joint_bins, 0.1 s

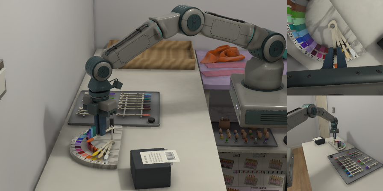R joints -29 64 4 52 -5 64 -24, 655 348 90, 0 -1 -100, -84 54 -1, 7. Torso joints 534. Base. Camera 434 1792 806, 5 -93 -37, -100 -5 0

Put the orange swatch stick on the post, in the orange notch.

128 129 128 128 128 127 128 0 128 128 128 128
